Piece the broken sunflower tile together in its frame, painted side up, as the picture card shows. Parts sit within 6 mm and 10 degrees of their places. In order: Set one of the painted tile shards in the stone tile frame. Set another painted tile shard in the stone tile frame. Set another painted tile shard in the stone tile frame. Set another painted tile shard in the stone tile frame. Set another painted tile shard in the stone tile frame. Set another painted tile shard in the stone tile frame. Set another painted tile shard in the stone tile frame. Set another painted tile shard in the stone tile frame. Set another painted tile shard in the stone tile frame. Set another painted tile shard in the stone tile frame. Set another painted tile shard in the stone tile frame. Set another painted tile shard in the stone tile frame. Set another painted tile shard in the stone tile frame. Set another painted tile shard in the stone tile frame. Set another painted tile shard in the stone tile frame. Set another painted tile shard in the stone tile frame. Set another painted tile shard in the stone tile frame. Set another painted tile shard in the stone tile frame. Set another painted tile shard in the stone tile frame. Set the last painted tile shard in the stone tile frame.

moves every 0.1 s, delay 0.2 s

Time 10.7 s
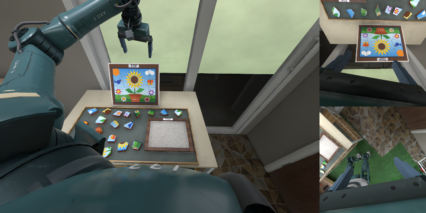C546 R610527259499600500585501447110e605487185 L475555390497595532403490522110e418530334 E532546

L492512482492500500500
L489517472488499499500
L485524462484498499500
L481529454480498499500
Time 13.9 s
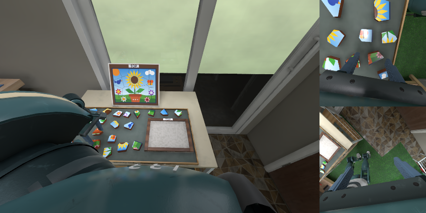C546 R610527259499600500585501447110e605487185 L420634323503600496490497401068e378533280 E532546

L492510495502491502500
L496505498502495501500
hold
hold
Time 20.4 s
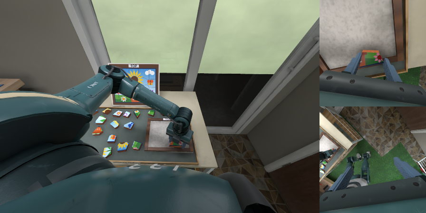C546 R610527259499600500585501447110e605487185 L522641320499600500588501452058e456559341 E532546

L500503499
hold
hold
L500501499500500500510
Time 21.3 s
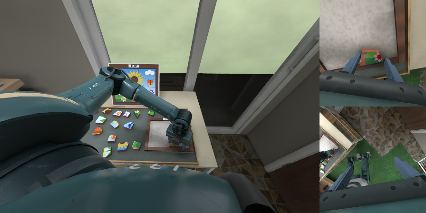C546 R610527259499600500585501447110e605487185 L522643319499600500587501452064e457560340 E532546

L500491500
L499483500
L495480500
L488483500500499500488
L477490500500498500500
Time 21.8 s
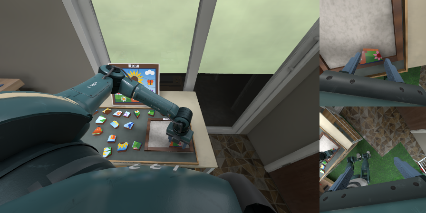C546 R610527259499600500585501447110e605487185 L522638319499600500587501452064e455557341 E532546

L464497499499497500500
L450500499499496500500
L440500499500495500500e441490489
L435500499500494500500e437488482
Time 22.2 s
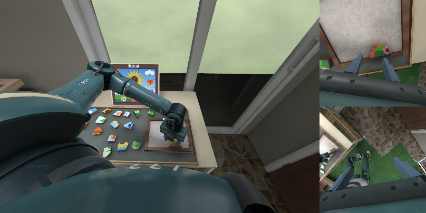C546 R610527259499600500585501447110e605487185 L510634319500600500589500454052e440555340 E532546

L436501498500494501500e435489476
L444505498500495501500e446492474
L453509498500496501500e458492476
L466509499
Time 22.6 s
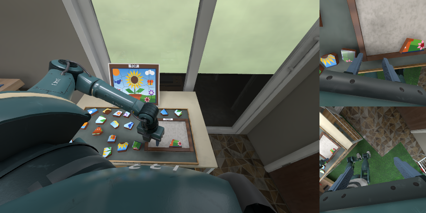C546 R610527259499600500585501447110e605487185 L484635318500600500592500462052e415550331 E532546

L476508500500498500500
L486506500
L492503500
hold
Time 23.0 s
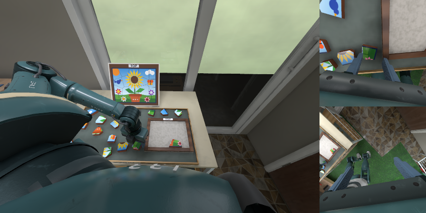C546 R610527259499600500585501447110e605487186 L471638318500600500594500466052e405548325 E532546

L499501500
hold
hold
L500507500
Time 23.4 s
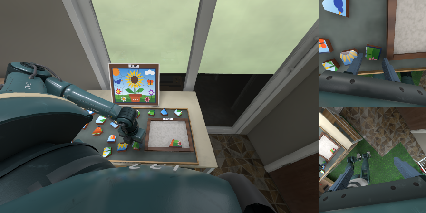C546 R610527259499600500585501447110e605487186 L470639318500600500594500466052e405548324 E532546

L500514500500499500500
L500516500
L500513500
L500508500
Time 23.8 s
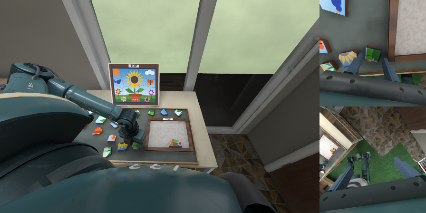C546 R610527259499600500585501447110e605487186 L470643318500600500594500466052e406550326 E532546

L500504500
hold
hold
L500500500500500500484
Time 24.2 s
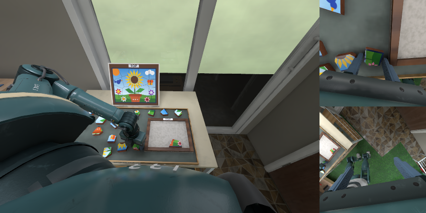C546 R610527259499600500585501447110e605487185 L470646318500600500594500466052e407551326 E532546

hold
hold
hold
hold
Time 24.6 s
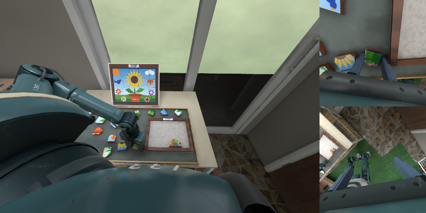C546 R610527259499600500585501447110e605487186 L470646318500600500594500466042e407551326 E532546

hold
L500490500500500500490
L501481500
L505476501500503500500
L511476501500507500500
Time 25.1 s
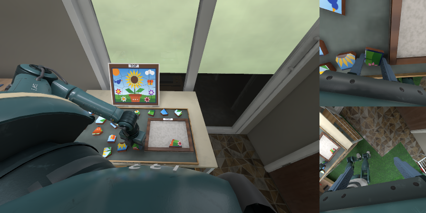C546 R610527259499600500585501447110e605487185 L470642318500600500594500466042e406550325 E532546

L522478502500513500500
L534481502500519500500
L548489502500527501500e548502531
L557496503500533501500e561503533
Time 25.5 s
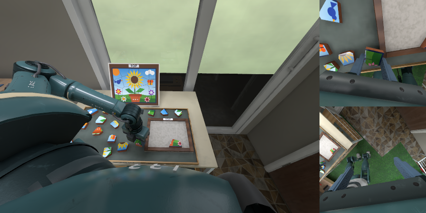C546 R610527259499600500585501447110e605487186 L479633319500600500587500450042e411549329 E532546

L562499503500536500500e567503528
L563500503500536499500e566503520
L562500502500536499500e563501514
L560500503500535500500
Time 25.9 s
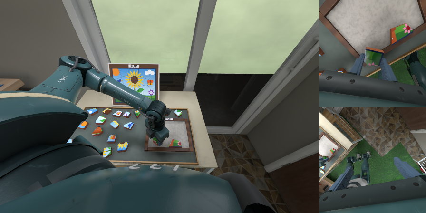C546 R610527259499600500585500447110e605487185 L503632320499600500552501415042e438550341 E532546

L553504502500531500500
L544509502500525499500
L532510501500519499500
L522508501500513499500
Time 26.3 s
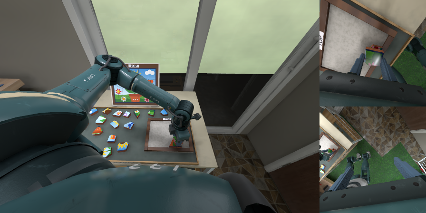C546 R610527259499600500585501447110e605487186 L525633321499600500510501401042e460551342 E532546

L513505501500508500500
L506503501500504500500
L502502500
hold
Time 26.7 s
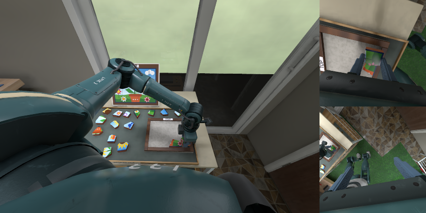C546 R610527259499600500585501447110e605487185 L532636321499600501496501400042e467553341 E532546

L500500500
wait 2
L499500501500500499500
L499501502
L499502502
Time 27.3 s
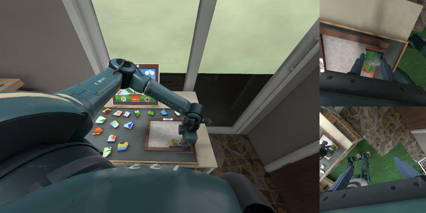C546 R610527259499600500585501447110e605487185 L532636321499600501496501400042e467553341 E532546

L499502501
L500504500
L500505500
L500506500
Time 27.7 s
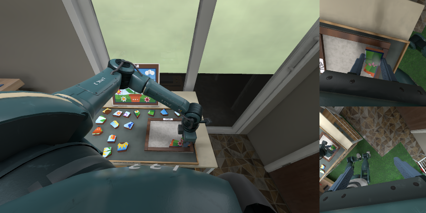C546 R610527259499600500585501447110e605487185 L532637322500600501496501400042e466554341 E532546

L500505500
L500505499
L501504499
L501505498
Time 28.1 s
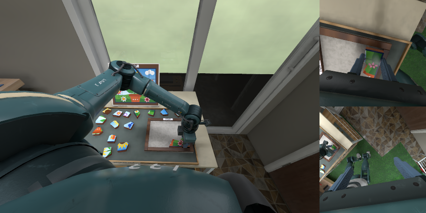C546 R610527259499600500585501447110e605487185 L532640322500600501496501400042e467555341 E532546

L501505498
L501505498
L501504499
L500503499
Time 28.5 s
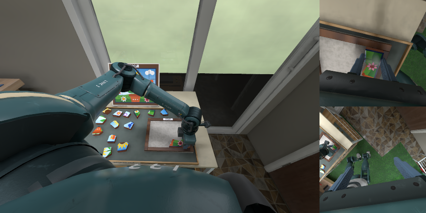C546 R610527259499600500585501447110e605487185 L532642321500600501496501400042e467556340 E532546

hold
hold
L500500499500500500510
L500500499500500500506
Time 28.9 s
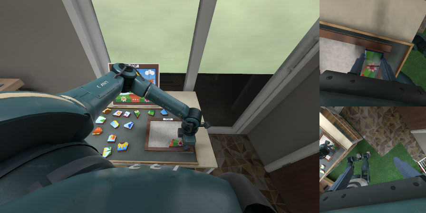C546 R610527259499600500585501447110e605487185 L532642321500600501497501400042e467557340 E532546

L500500500
hold
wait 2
L500491501
L499483501
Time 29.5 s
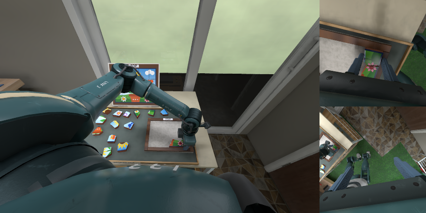C546 R610527259499600500585501447110e605487185 L532642321500600501496501400048e468557340 E532546

L495480502
L488483504500502500509
L477490510500504500500
L466496514500505500500e466488504
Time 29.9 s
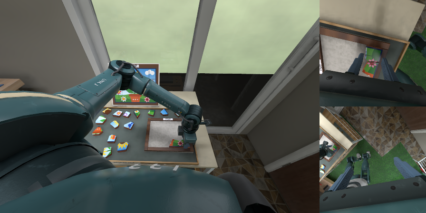C546 R610527259499600500585501447110e605487186 L531636321500600501496501400048e464553342 E532546

L453500520500506500500
L443500524500508500500
L436500526500509501500
L436500526500510501500
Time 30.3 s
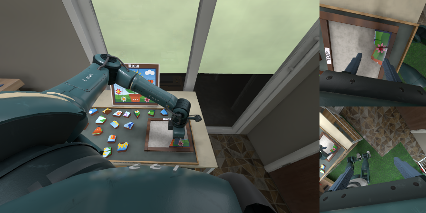C546 R610527259499600500585501447110e605487185 L515635328500600501488501401057e445549342 E532546

L436501526500510501500
L437500525500509501500e443489477
L436500526500509501500e447490473
L436500526500509501500e452494470
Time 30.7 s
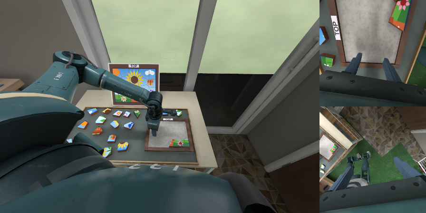C546 R610527259499600500585501447110e605487185 L489635339500600501475501403057e419545335 E532546

L436500526500509501500e456495468
L437500525500509501500e463497468
L437500526500510501500e468497469
L436501525500510501500
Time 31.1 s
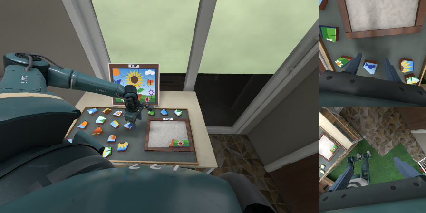C546 R610527259499600500585501447110e605487185 L463634349500600501462501407057e401542322 E532546

L436500526500509500500
L437500525500509500500
L437499525500510501500
L437500525500510501500
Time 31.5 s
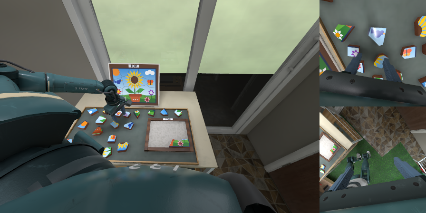C546 R610527259499600500585501447110e605487185 L436635360501600501451501413057e392542311 E532546

L437500526500510501500
L438500525500509501500
L446503521500508501500
L456507518500507500500
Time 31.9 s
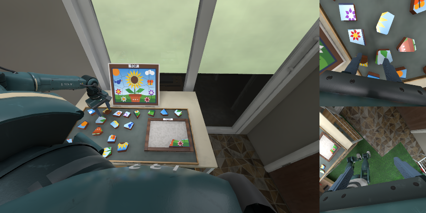C546 R610527259499600500585501447110e605487185 L410635371500600501439501421057e390542309 E532546

L468509513500506500500
L478507509
L487505505501502501500
L493503503
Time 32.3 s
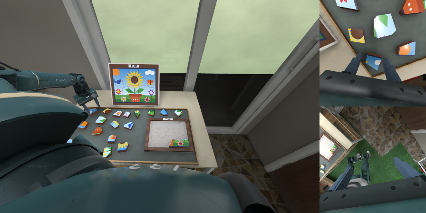C546 R610527259499600500585501447110e605487185 L393637378501600500432501426057e394543314 E532546

L497502501
hold
hold
L500500500
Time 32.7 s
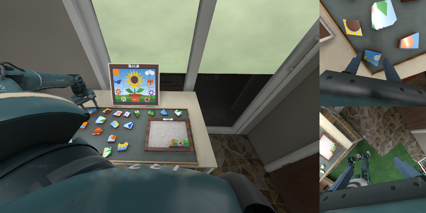C546 R610527259499600500585501447110e605487185 L390638379500600501432501427057e395544315 E532546

L500501500
L500508500499500500500
L500515501
L500517501499500499500
L500515500
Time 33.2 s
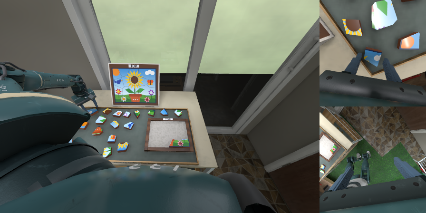C546 R610527259499600500585501447110e605487186 L390640379500600500432500427057e396545317 E532546

L500509499
L500504500
hold
hold
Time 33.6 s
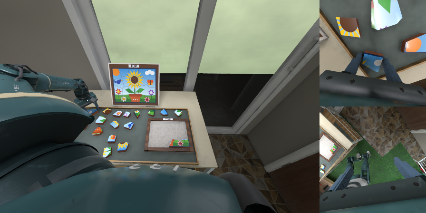C546 R610527259499600500585501447110e605487185 L390646379501600500432500427057e399547319 E532546

L500500500
L500500500500500500483
hold
hold
hold
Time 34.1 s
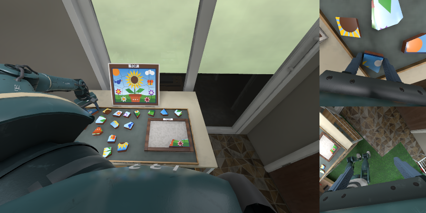C546 R610527259499600500585501447110e605487185 L390646379501600500432500427048e399547319 E532546

hold
hold
L500490500500499500490
L501480500
L505475500501497500500
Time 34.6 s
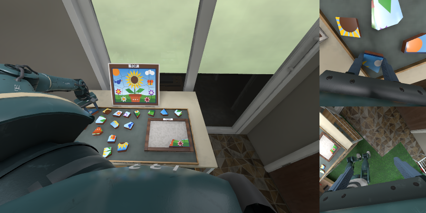C546 R610527259499600500585501447110e605487185 L390645379501600500432500427047e398546318 E532546

L512476498500494500500
L524478496500489500500
L536481494500483500500
L550488492500476500500
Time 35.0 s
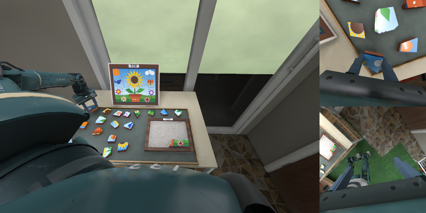C546 R610527259499600500585501447110e605487185 L395635378501600500439501421047e393543313 E532546

L560496490500471500500
L566500488500468500500
L567501488500467499500
L567500488500467499500e513500518
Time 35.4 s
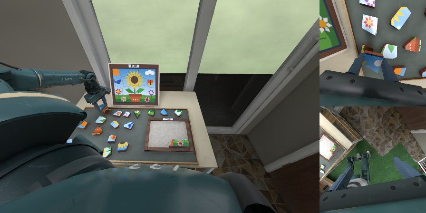C546 R610527259499600500585501447110e605487185 L418632374500600500473500404047e393542313 E532546

L566500488500467499500e517498522
L566500488501467500500
L566500488500467500500
L567500488500467499500
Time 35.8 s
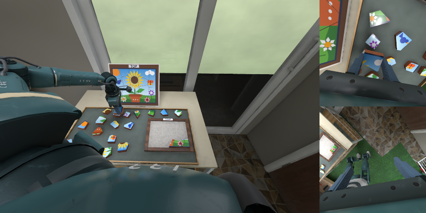C546 R610527259499600500585501447110e605487185 L446632369500600501519501402047e400542321 E532546

L566500488500468499500
L567500487500468499500e540502527
L566500488500467499500e545502526
L567500488500467499500e549502524
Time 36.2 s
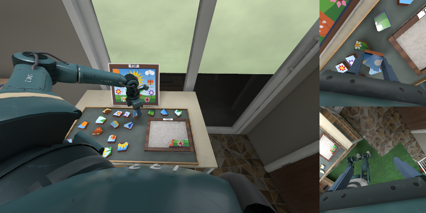C546 R610527259499600500585501447110e605487185 L474632364500600500561500421047e415543332 E532546

L566500488500467500500
L566500488500467500500
L564501488500468499500
L557504489500472499500
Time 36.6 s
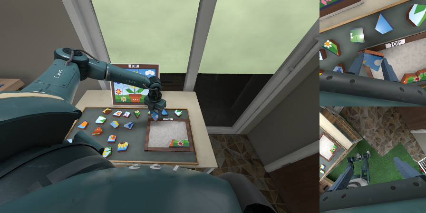C546 R610527259499600500585501447110e605487185 L501632359500600500590500457047e436545341 E532546

L547508491500477499500
L534509493500483499500
L523508495500488500500
L514505498500493500500
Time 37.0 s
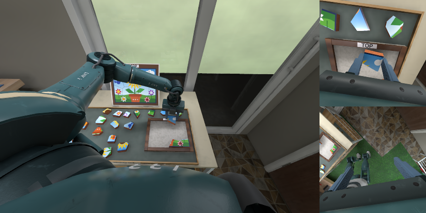C546 R610527259499600500585501447110e605487185 L521635355500600500599500490047e454549343 E532546

L508503499500496500500e510499500
hold
hold
hold
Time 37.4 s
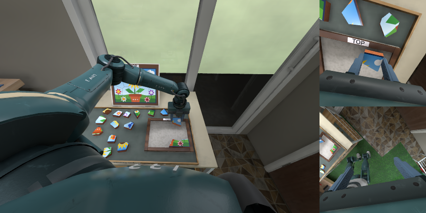C546 R610527259499600500585501447110e605487185 L525636354500600500600500497047e459550342 E532546

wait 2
L499500500498499499500
L499501499496499499500
L499501499496499499500
L499502500
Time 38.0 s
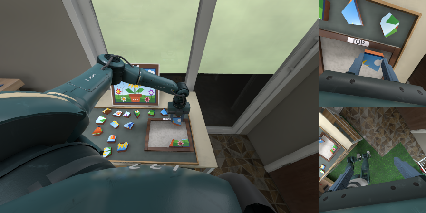C546 R610527259499600500585501447110e605487185 L525636354501600497600499498047e458550342 E532546

L499503500
L500504500
L500504500
L500505500
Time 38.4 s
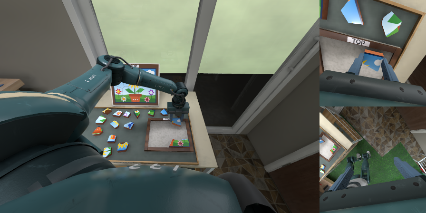C546 R610527259499600500585501447110e605487185 L525637354501600496600498498047e458551342 E532546

L500505500
L500505501
L500505501
L500505501
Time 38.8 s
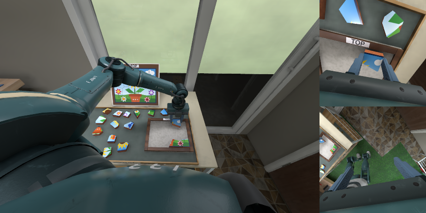C546 R610527259499600500585501447110e605487185 L525639354501600496600499498047e458552342 E532546

L500505500
L500504500
L500503500
hold
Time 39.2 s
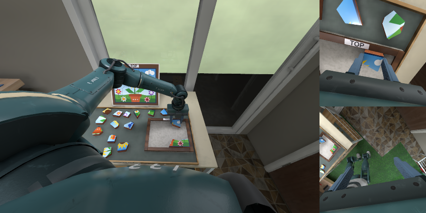C546 R610527259499600500585501447110e605487185 L525642354501600496600498498047e459553342 E532546

hold
L500500500500500500510
L500500500500500500506
hold
hold
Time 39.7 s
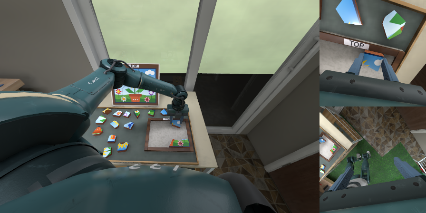C546 R610527259499600500585501447110e605487185 L525642354501600496600499498052e459554342 E532546

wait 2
L500492500
L499483500
L495481500500499500500
L489485499500498500507
